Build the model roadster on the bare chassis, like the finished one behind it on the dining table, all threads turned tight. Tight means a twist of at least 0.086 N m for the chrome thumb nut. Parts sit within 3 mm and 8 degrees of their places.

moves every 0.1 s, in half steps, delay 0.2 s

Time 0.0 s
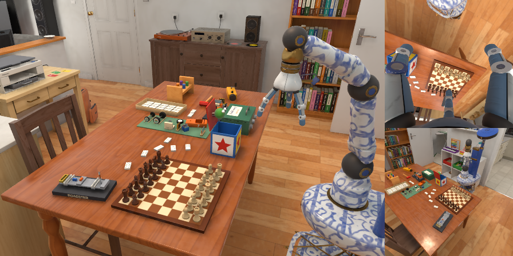C527 R576600484500600500452500412142t500418647i571541647m429541647e644580493

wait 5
R497508504500506500500t500503500i497499500m503499500
R494520505500516500500t500509500i493496500m507496500
R489530510500526500500t500512500i490494500m510494500
R487538514500536500500t500510500i491494500m509494500
R483544516500548500500t500507500i491495500m509495500
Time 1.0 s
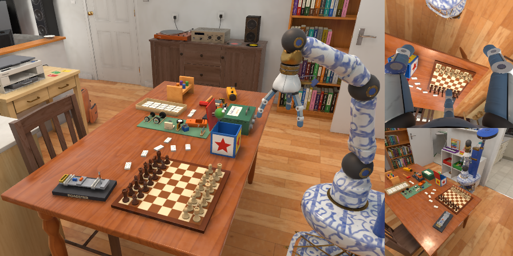C527 R575603485501600500445500417135t500425647i565538647m435538647e646580493

R483548516500558500500t500505500i491495500m509495500
R483550516498562501500t500505500i491495500m509495500
R483548516499562503500t500506500i491495500m509495500
R483546516501562502500t500507500i497498500m503498500
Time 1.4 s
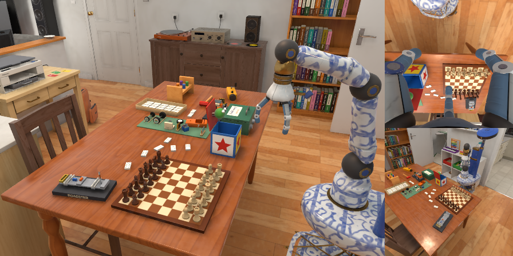C527 R572612488501600500421501439113t500434647i555532647m445532647e647580494

R483546516500564500500t500508500i497498500m503498500
R482548516500562500500t500499500i497498500m503498500
R482550516501560502500t500507500i484491498m516491498
R483546516501552502500t500501500i499499500m501499500
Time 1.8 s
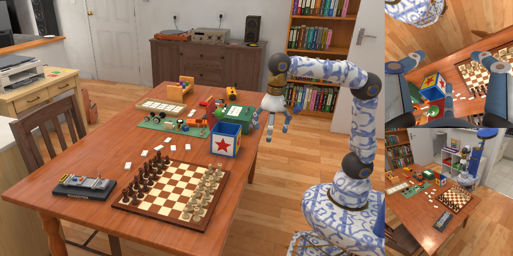C527 R568624492501600500401501490095t500443647i548528647m452527647e646580494

R487540514498542501500t500504500
R489532510498530501500
R493522508500518500500
R496510505
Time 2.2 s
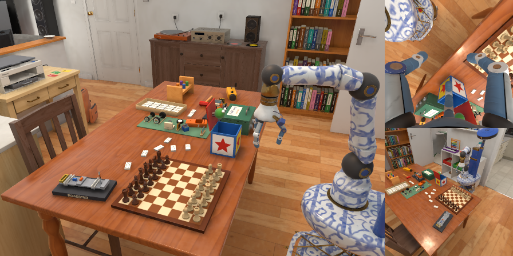C527 R564634495500600500404500526088t500446647i544525647m456525647e645580495

R498502501501502502500
R502500499
hold
hold
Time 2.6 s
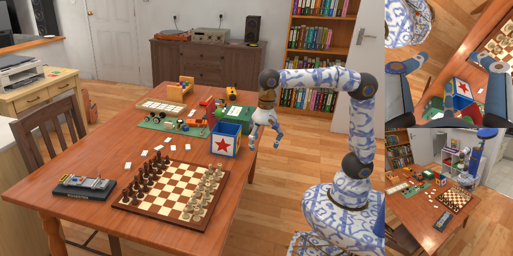C527 R563636496500600500405500532090t500447647i546526647m454526647e645580495

hold
R500500500e497494499
Re499486498
Re500480500
Re500478500
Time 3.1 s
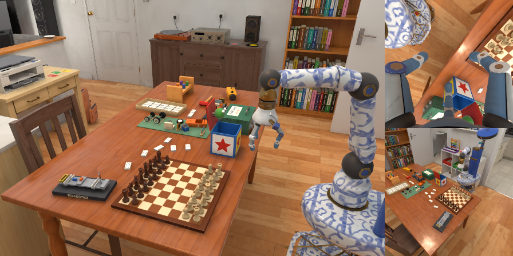C527 R564636496500600500405500532090t500447647i546526647m454526647e645579495

Re500474500
R500502500e498468501
Re498466501
Re497464499
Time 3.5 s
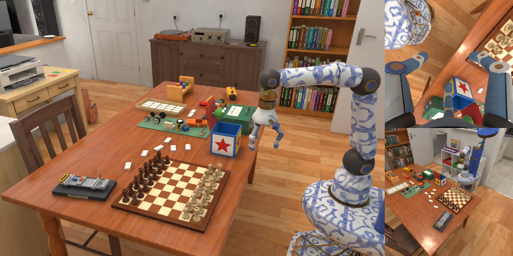C527 R564636496500600500405500532090t500447647i546526647m454526647e645573495

Re497462499
Re496460500
Re496460500
Re496460500
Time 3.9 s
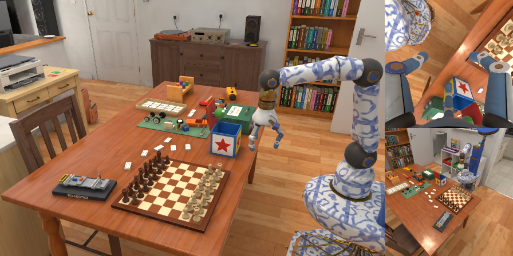C527 R563636496500600500405500532090t500447647i546526647m454526647e644564495

Re493460499
Re493460499
Re491462500
R503498501e491462500
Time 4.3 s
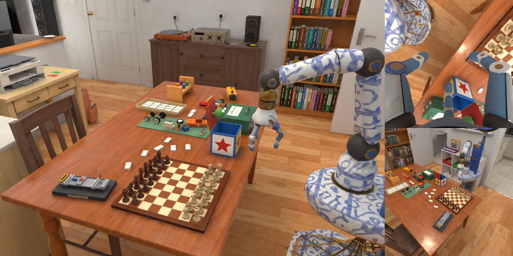C527 R563636496500600500405500532090t500447647i546526647m454526647e643555494

Re490462498
R500498500e488464499
Re488470499
Re490476498
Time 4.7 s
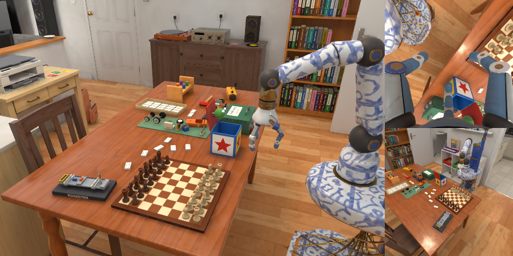C527 R564636496500600500405500532090t500447647i546526647m454526647e641549494

Re493480499
R500498500500500500500e494484501
Re496488500
R500498500
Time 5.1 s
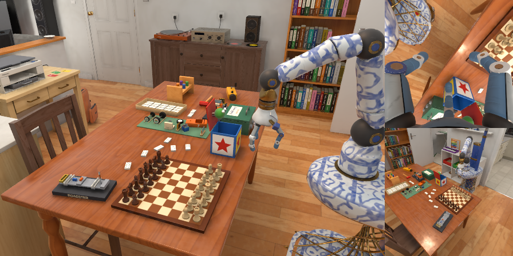C527 R563636496500600500405500532090t500447647i546526647m454526647e639542494

hold
hold
hold
E510505
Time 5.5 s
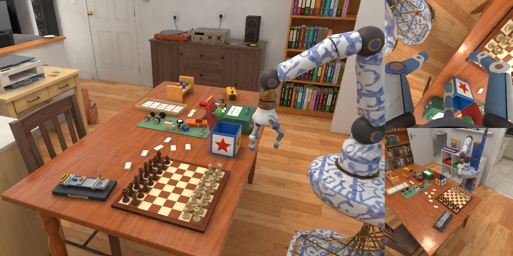C527 R563636496500600500405500532090t500447647i546526647m454526647e638542494

E535516
E568531
E598544
E614551
E613551
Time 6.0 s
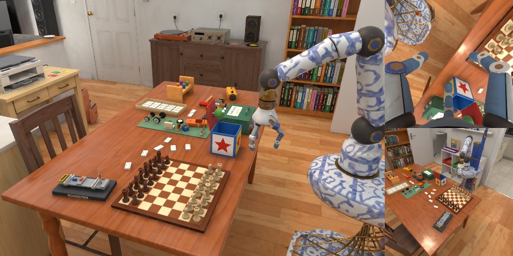C527 R563636496500600500405500532090t500447647i546526647m454526647e639542494

E593542
E559527
hold
hold
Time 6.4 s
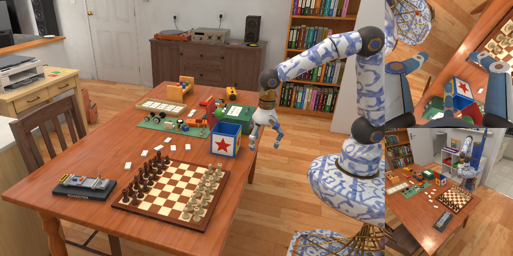C527 R563636496500600500405500532090t500447647i546526647m454526647e639542494

hold
hold
hold
hold
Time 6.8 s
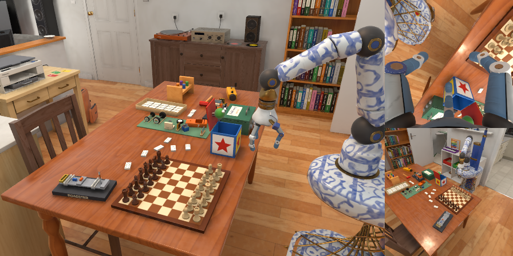C527 R563636496500600500405500532090t500447647i546526647m454526647e639542494

hold
B500501500
B500504499
B499507498
B499510497
B499512497
B499515496
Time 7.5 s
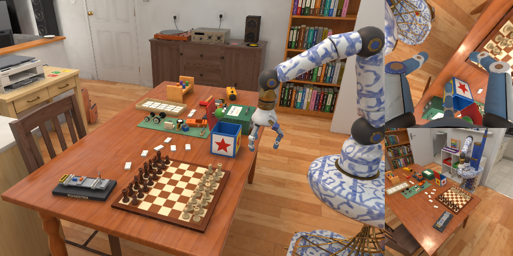C527 R563636494500600500405500532090t500447647i546526647m454526647e638542493

B498518496
B498521495
B498523494
B498526493
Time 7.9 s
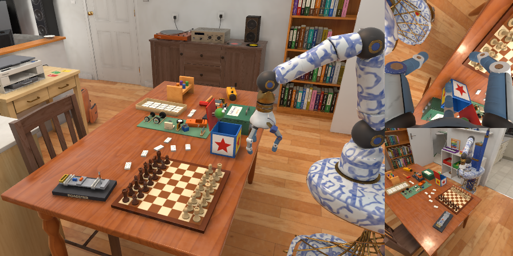C527 R560636489500600500406500533090t500447647i546526647m454526647e635542487

B497528493
B497531492
B497533492
B497535491
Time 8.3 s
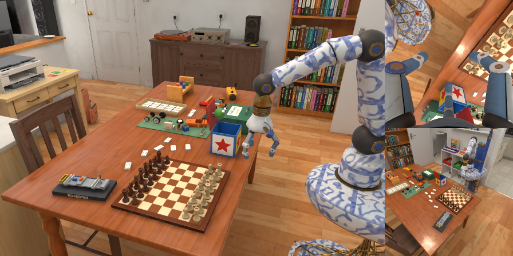C527 R555636480500600500406500535090t500447647i546526647m454526647e631542478

B497537491
B496539490
B496541489
B496543489
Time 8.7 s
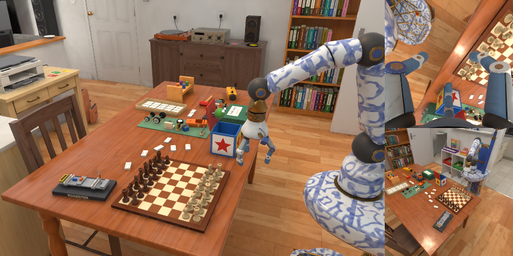C527 R547636468500600500408500538090t500447647i546526647m454526647e622542461

B496545489
B496546489
B496547488
B496548488
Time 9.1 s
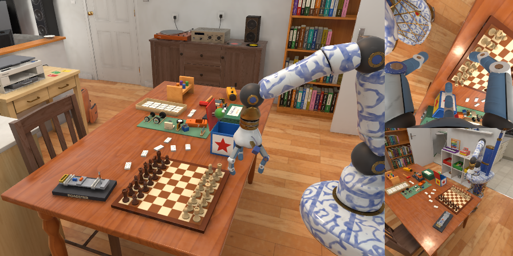C527 R539636454500600500409500542090t500447647i546526647m454526647e613542444

B496549487
B496550487
B496551487
B495551487
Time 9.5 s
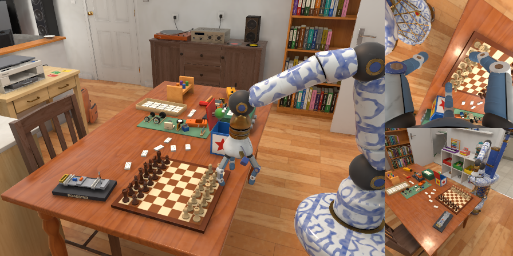C527 R530636441500600500411500545090t500447647i546526647m454526647e606542431

B495552487
B496552487
B496552487
B495551487
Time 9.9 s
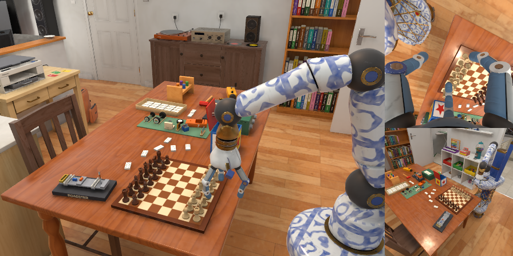C527 R517636424500600500413500549090t500447647i546526647m454526647e591542409

B495551487
B496551487
B496550487
B496550488
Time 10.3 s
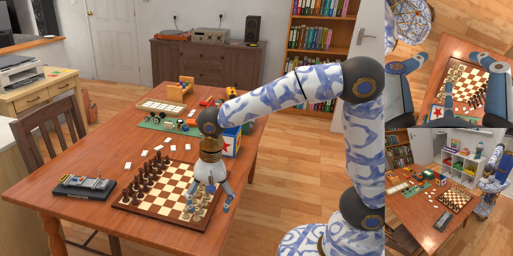C527 R505636409500600500415500552090t500447647i546526647m454526647e578542391

B496549488
B496547488
B496546488
B496545489
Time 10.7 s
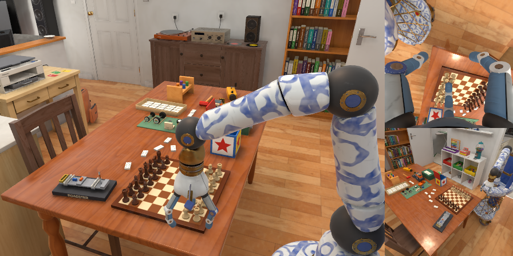C527 R493636396500600500417500555090t500447647i546526647m454526647e566542375

B496543489
B496542489
B496540490
B497538491
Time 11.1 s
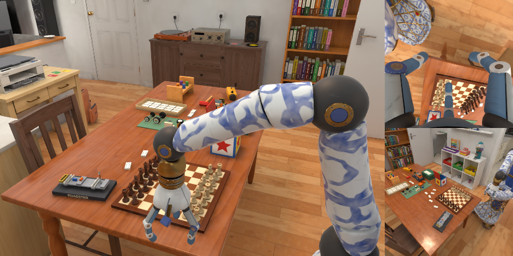C527 R483636385500600500419500558090t500447647i546526647m454526647e554542361

B497536491
B497534491
B497531492
B497529493
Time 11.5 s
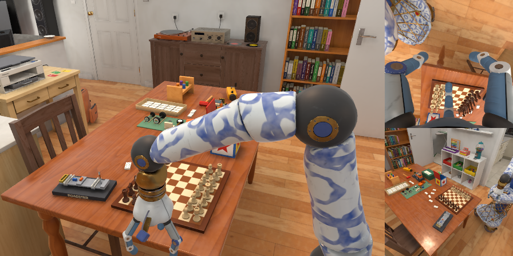C527 R473636375500600500420500561090t500447647i546526647m454526647e544542349

B497527493
B498524494
B498521494
B498519495
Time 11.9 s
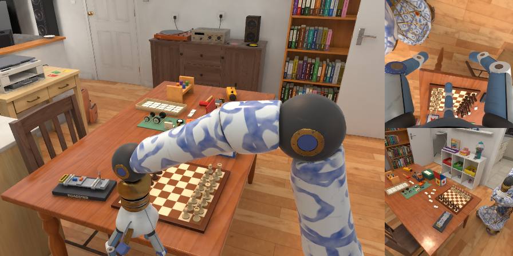C527 R466636368500600500422500562090t500447647i546526647m454526647e536542341

B499517496
B499514497
B499510497
B499507498
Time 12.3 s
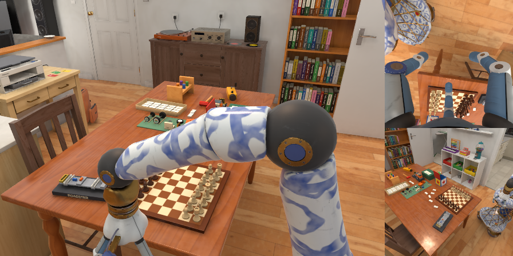C527 R461636364500600500423500563090t500447647i546526647m454526647e531542336

B500505499
hold
hold
hold
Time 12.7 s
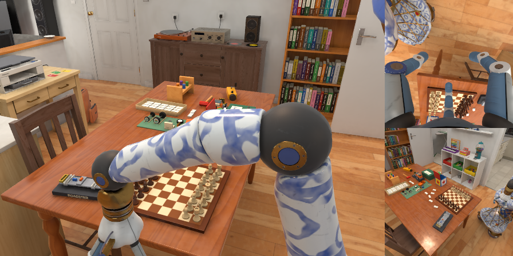C527 R460636363500600500423500564090t500447647i546526647m454526647e530542335

hold
hold
B501501499
B504506495
B508513490
